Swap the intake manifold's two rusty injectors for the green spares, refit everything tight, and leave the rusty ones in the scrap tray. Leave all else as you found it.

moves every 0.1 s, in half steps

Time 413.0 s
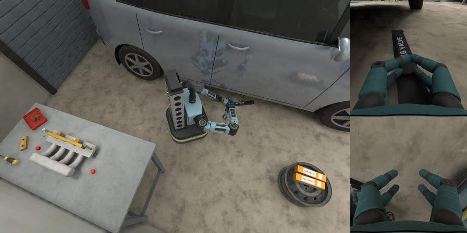C562 R617945477500600500418500442042t518471631i519529631m481529631r481471631e604865406 L651980546593533484483500401000t518510627i519496624m481479630r481521631e540914557

L496498465500510500500t500511504i500484506m500504499r500496499
L497498475t500497498i500503498m500519493r500480492
Lt500483492i500523487m500533484r500466483
L499498494t500479489i500530482m500538479r500462478
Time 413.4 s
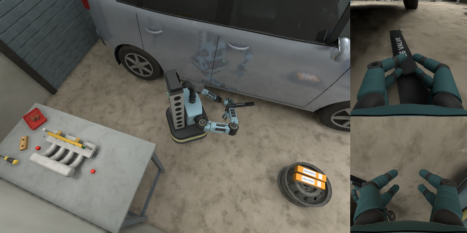C562 R617945477500600500418500442042t518471631i519529631m481529631r481471631e604865406 L651980541592533481480500402002t518511627i519493625m481480630r481521631e541914557

Lt500487493i500520488m500537480
Lt500493497i500510495m500532483r500466482
Lt500500501i500501500m500524490r500475489
Lt500506503i500493504m500515495r500484494
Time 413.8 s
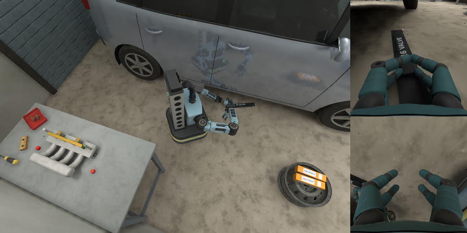C562 R617945477500600500418500442042t518471631i519529631m481529631r481471631e604865406 L651980541592533481479500402000t518509626i519497623m481480630r481521631e541914557

Lt500512504i500484506m500505499r500494498
L498498499t500511504i500484506m500503500r500496499
Lt500497499i500503498m500519493r500480492
Lt500483492i500523487m500533483r500467483
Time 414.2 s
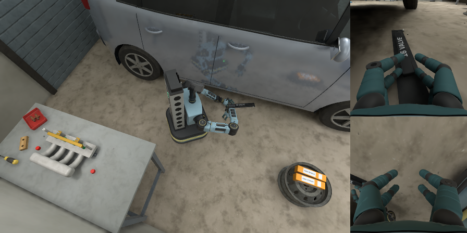C562 R617945477500600500418500442042t518471631i519529631m481529631r481471631e604865406 L651980541592533481479500402017t518518630i519485628m481479631r481521631e541914557

Lt500479490i500529483m500538479r500462479
Li500520488
Lt500493497i500510495m500533483r500467483
Lt500499500i500501500m500524490r500475489
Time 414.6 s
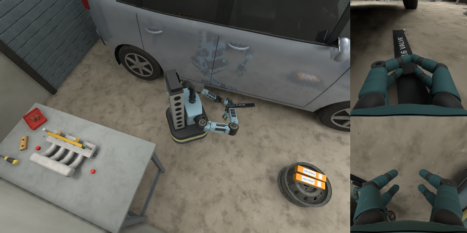C562 R617945477500600500418500442042t518471631i519529631m481529631r481471631e604865406 L651980541592533481479500402000t518508625i519498623m481480630r481520631e541914557

Lt500506503i500493504m500515495r500485495
Lt500512504i500484506m500505499r500495498
Lt500510504r500495499
L498498499t500496498i500504498m500521492r500479492
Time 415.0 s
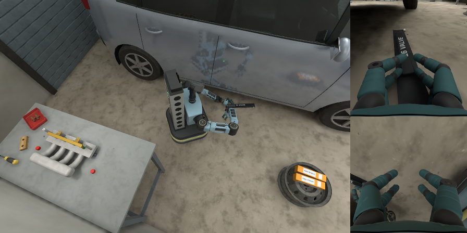C562 R617945477500600500418500442042t518471631i519529631m481529631r481471631e604865406 L651980541592533480479500402016t518518629i519486628m481479631r481522631e541914557

L496498491500502500500t500482492i500524487m500534483r500466483
L495498478498506499500t500479490i500528483m500537479r500462479
L495498466498508499500t500488494i500519488m500537479
L496498462500510500500t500494497i500509495m500531484r500469484
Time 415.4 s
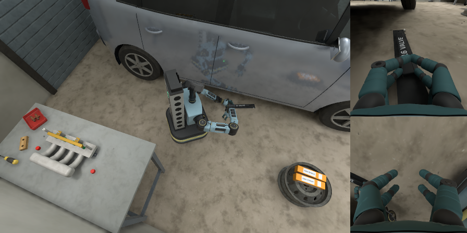C562 R617945477500600500418500442042t518471631i519529631m481529631r481471631e604865406 L650980538592533478477500403000t518508625i519498623m481480631r481520631e541914557

L494498461500510500500t500501500i500500501m500523490r500477490
L493498462500512500500t500507503i500491504m500513495r500487495
L493498462500512500500t500513505i500483506m500503499r500497499
L494498461500512500500t500508503i500488504m500507498r500493498
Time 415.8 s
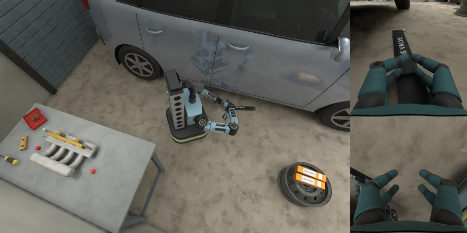C562 R617945477500600500418500442042t518471631i519529631m481529631r481471631e604865406 L650980532591533473471500404008t518515628i519491626m481478631r481521631e541914556

L494498461500510500500t500494498i500507497m500523492r500478492
L494498461500510500500t500480491i500526486m500536482r500465482
L491498461500510500500t500480490i500527483m500538479r500463478
L491498461500512500500t500488494i500517489r500463479
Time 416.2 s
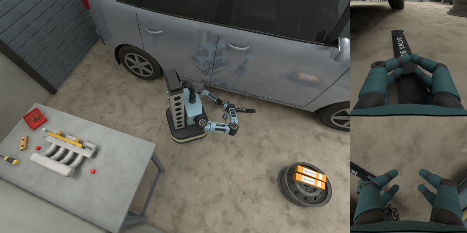C562 R617945477500600500418500442042t518471631i519529631m481529631r481471631e604865406 L649980525589533468466500406000t518508625i519498623m481479630r481520631e542914555

L491498461500512500500t500495498i500509495m500532485r500469484
L493498462500512500500t500501501i500500501m500523491r500477491
L494498468t500507503i500491504m500514496r500487495
L494498475500506500500t500512504i500483506m500504499r500497499
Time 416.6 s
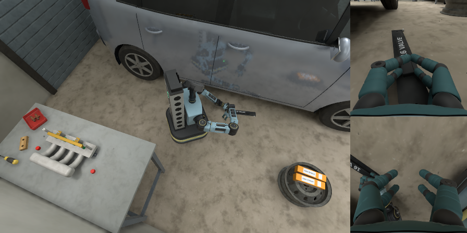C562 R617945477500600500418500442042t518471631i519529631m481529631r481471631e604865406 L648980519587533463461500408000t518511627i519496624m481479631r481520631e543913555

L496498483t500508503i500488505m500507499r500493498
L498498492500504500500t500494497i500507496m500522491r500478491
Lt500481491i500526485m500535482r500465481
Lt500480490i500528483m500538479r500462478
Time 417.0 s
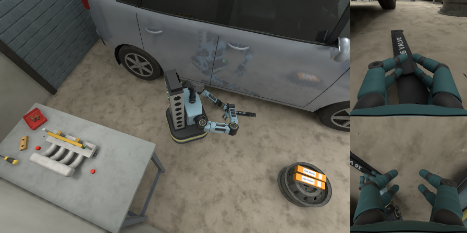C562 R617945477500600500418500442042t518471631i519529631m481529631r481471631e604865406 L647980517586533461459500409000t518509626i519496624m481480630r481521631e543913554

Lt500489495i500517490m500537480r500463479
Lt500494498i500509496m500531485r500468484
Lt500501500i500500501m500522491r500477490
Lt500507503i500491504m500513496r500486495
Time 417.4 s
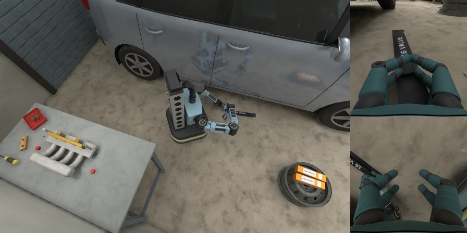C562 R617945477500600500418500442042t518471631i519529631m481529631r481471631e604865406 L647980517586533461459500409000t518509626i519497624m481480630r481521631e543913554

Lt500512504i500483506m500503499r500496499
Lt500507503i500489504m500508498r500491497
Lt500493497i500509495m500524490r500476490
Lt500480491i500527485m500536481r500464481
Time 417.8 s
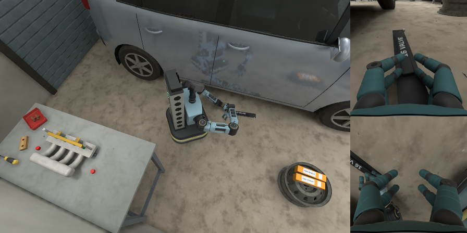C562 R617945477500600500418500442042t518471631i519529631m481529631r481471631e604865406 L647980517586533461459500409012t518516629i519488628m481479631r481521631e543913554

Lt500481490i500527484m500537479r500463479
Lt500489494i500516490
Lt500496498i500507496m500530486r500470485
Lt500502501i500498501m500521492r500479492
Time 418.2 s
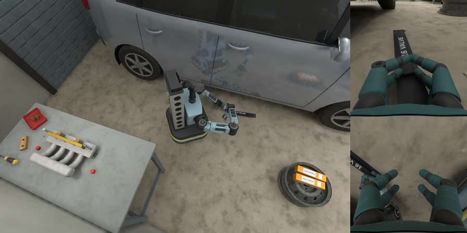C562 R617945477500600500418500442042t518471631i519529631m481529631r481471631e604865406 L647980517586533461459500409000t518509626i519498623m481480630r481520631e543913554

Lt500508504i500489505m500511497r500489497
Lt500512504i500482506m500503499r500497499
Lt500507503i500490504m500509498r500492498
Lt500492496i500510495m500524490r500476490
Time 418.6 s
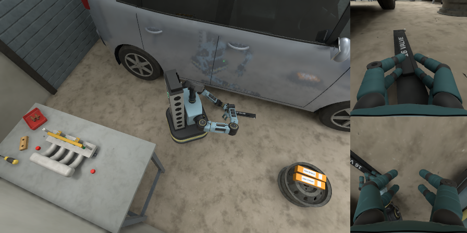C562 R617945477500600500418500442042t518471631i519529631m481529631r481471631e604865406 L647980517586533461459500409018t518519630i519485628m481478631r481521631e543913555

Lt500480490i500528484m500536481r500464480
Lt500481490i500527484m500537479r500462479
Lt500490495i500516490r500463479
Lt500495498i500507496m500530485r500469485
Lt500502501i500499501m500522491r500478491
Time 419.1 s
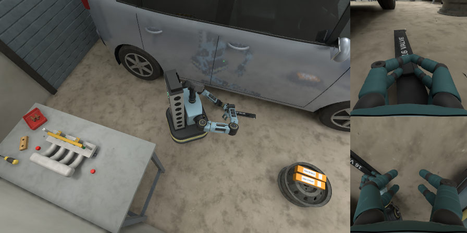C562 R617945477500600500418500442042t518471631i519529631m481529631r481471631e604865406 L647980517586533461459500409000t518509625i519498623m481480630r481520631e543913554

Lt500508503i500490504m500512496r500488496
Lt500513505i500483507m500503500r500497499
Lt500507503i500489504m500508498r500492497
Lt500492497i500509495m500524490r500476490
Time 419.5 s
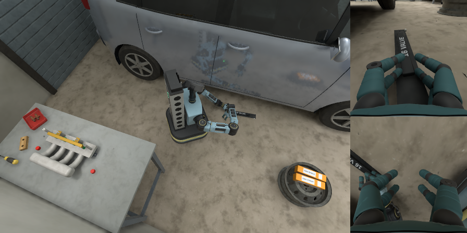C562 R617945477500600500418500442042t518471631i519529631m481529631r481471631e604865406 L647980517586533461459500409017t518519630i519485628m481479631r481521631e543913554

Lt500479490i500527484m500536480r500464480
Lt500481490i500527484m500537479r500463479
Lt500490495i500516491
Lt500496498i500507496m500530485r500470485
Lt500502501i500499501m500522491r500478491
Lt500508503i500490504m500512496r500488496
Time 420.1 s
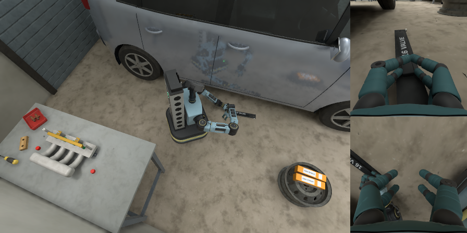C562 R617945477500600500418500442042t518471631i519529631m481529631r481471631e604865406 L647980517586533461459500409000t518509626i519497623m481480630r481520630e543913554

Lt500512505i500482507m500503500r500497500
Lt500507503i500489505m500508498r500492498
Lt500492497i500509496m500523491r500476490
Lt500480490i500527484m500536480r500464480
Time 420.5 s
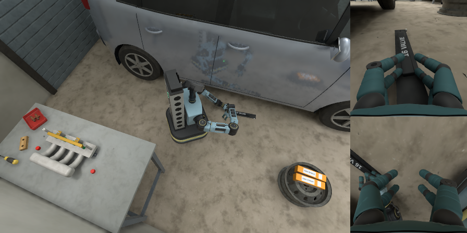C562 R617945477500600500418500442042t518471631i519529631m481529631r481471631e604865406 L647980517586533461459500409013t518516629i519487628m481479631r481521631e543913555

Lt500481490i500527483m500537479r500463479
Lt500490495i500516490
Lt500496498i500508496m500530485r500470485
Lt500502501i500499501m500522491r500478491
L499498502t500508503i500490504m500512496r500488496
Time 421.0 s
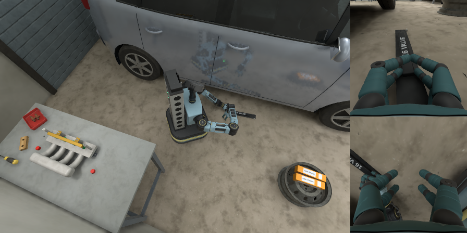C562 R617945477500600500418500442042t518471631i519529631m481529631r481471631e604865406 L647980517586533461459500409000t518510626i519496624m481480630r481520631e543913554

L501498506500496500500t500513505i500483506m500503499r500497499
L503498511500492500500t500509504i500487505m500505499r500495499
L506498520500488500500t500494498i500507497m500521492r500479492
L508498529500484500500t500481491i500525487m500534483r500466483
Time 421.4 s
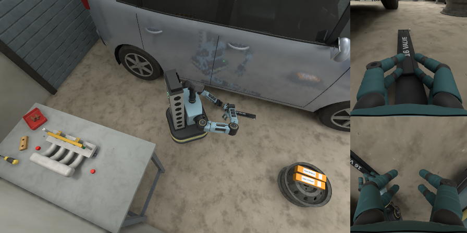C562 R617945477500600500418500442042t518471631i519529631m481529631r481471631e604865406 L648980519588533465463500407009t518514628i519489627m481479631r481520630e542914554

L509498534500482500500t500479489i500529483m500537479r500463479
L509498534501480498500t500488494i500518489m500537479
L510498537501480498500t500494498i500509495m500533484r500469484
L507500538500478500500t500500501i500501500m500524490r500478491
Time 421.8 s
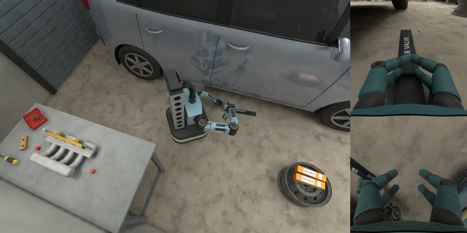C562 R617945477500600500418500442042t518471631i519529631m481529631r481471631e604865406 L650980525591533475473500404000t518509626i519498623m481479631r481519630e539916553

L505498536500478500500t500506503i500492504m500515495r500487496
L498500534500482500500t500512504i500483506m500505498r500497499
L481500530500488500500t500510503i500486505m500506498r500496499
L461500525t500496498i500505498m500521492r500481493
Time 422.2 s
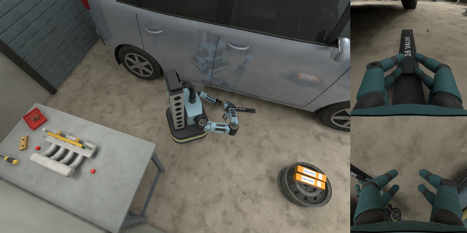C562 R617945477500600500418500442042t518471631i519529631m481529631r481471631e604865406 L648980531593533483482500402018t518519630i519485628m481478631r481520630e535920551

L438498520501502498500t500482492i500525487m500535483r500467484
L422498515501508498500t500480490i500529483m500538479r500464480
L413498511499512497500t500487494i500519488
L410498507498512499500t500494497i500509494m500532483r500469484e425496552
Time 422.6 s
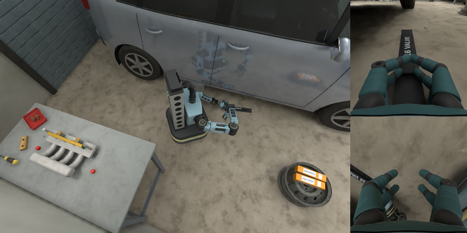C562 R617945477500600500418500442042t518471631i519529631m481529631r481471631e604865406 L636980533592533480478500402000t518508625i519498623m481479631r481519630e523922557

L410498507498514499500t500500501i500501500m500524490r500478491e429490552
L410498507500514500500t500506503i500492504m500514495r500487496e435482554
L410498507500514500500t500512504i500483506m500504499r500497499
L415500508500512500500t500510503i500486505m500505499r500495499
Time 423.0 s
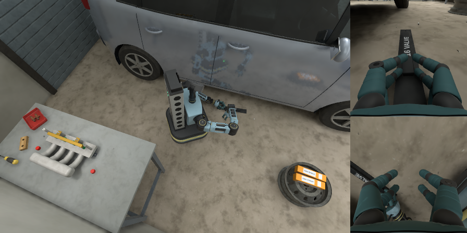C562 R617945477500600500418500442042t518471631i519529631m481529631r481471631e604865406 L621980534590533473471500404012t518517629i519488628m481479631r481521631e511920565

L425500507498510499500t500496498i500505497m500521492r500480492
L438502508498508499500t500482492i500525487m500534483r500466483
L457504508t500480490i500529483m500537479r500463479
L475504506t500488493i500519488m500535480r500464480
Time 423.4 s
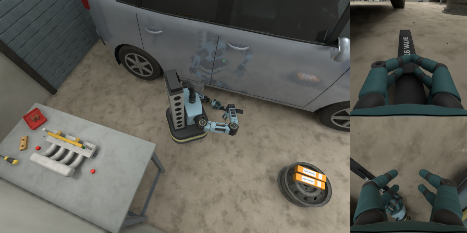C562 R617945477500600500418500442042t518471631i519529631m481529631r481471631e604865406 L611980536590532469468500405000t518508625i519498623m481480631r481520631e504916571

L486504503t500499499i500503498m500524489r500476489
Lt500514504i500483506m500504498r500496498
Lt500522506i500471508m500492500r500508500
Lm500490501r500509500
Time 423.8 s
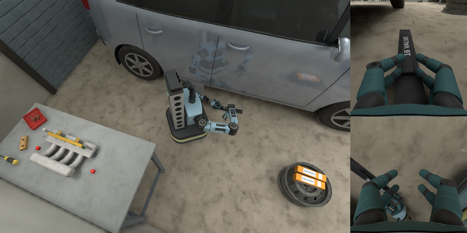C562 R617945477500600500418500442042t518471631i519529631m481529631r481471631e604866406 L610980536589533469467500406028t518524630i519481629m481477630r481523631e503915572

Lm500490501r500510500
Lt500503500i500493501m500495500r500505500
Li500498500m500499500r500501500
Lt500499500m500501500
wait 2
L500496500t500499500i500501500
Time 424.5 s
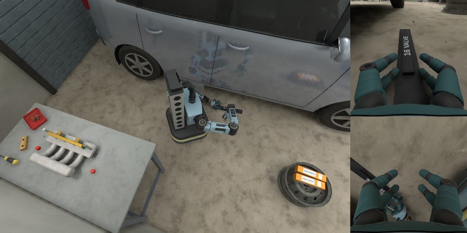C562 R617945477500600500418500442042t518471631i519529631m481529631r481471631e604865406 L610980536589533469467500406043t518530631i519470631m481471631r481529631e504916572

hold
L500498500
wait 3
Ri500501500m500501500
Rt500493502i500507502m500507502r500493502
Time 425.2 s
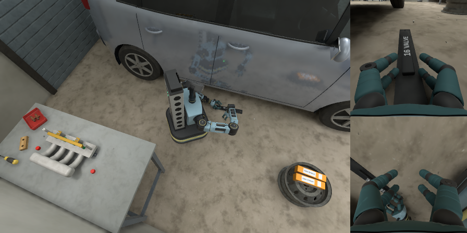C562 R617945477500600500418500442042t518471631i519529631m481529631r481471631e604865406 L610980536589533469467500406042t518529631i519471631m481471631r481529631e504915572

Rt500480503i500520503m500520503r500480503
Rt500471501i500531501m500531501r500469501
Rt500471498i500530498m500530498r500470498
hold
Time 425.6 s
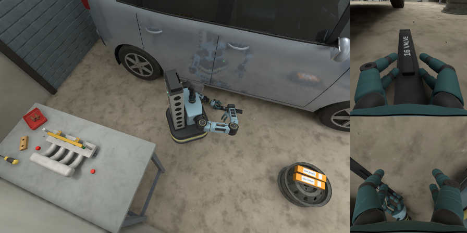C562 R617945477500600500418500442104t518439633i519559633m481559633r481441633e604865406 L610980536589533469467500406042t518529631i519471631m481471631r481529631e504915572

hold
hold
hold
R498500499500498500500t500508500i500492500m500492500r500507500 L500494500
R499502497500496500500t500512500i500488500m500488500r500511500 L500488500
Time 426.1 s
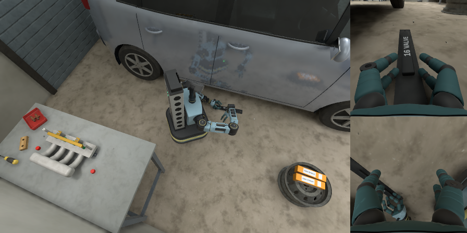C562 R617945477500600500419500442106t518439632i519561632m481561631r481438632e604865406 L610980536589533469467500406042t518529631i519471631m481471631r481529631e504915572

R499504494500492500500i500489500m500488500r500511500 L500480500502502501500
R499506494500488500500t500510499i500490499m500489499r500510499 L498474499502502504500
R498506492500484500500t500510499i500490499m500489499r500510499 L498464496505504508500
R499508490500482500500t500510497i500489496m500489494r500510498 L497460493507506511500
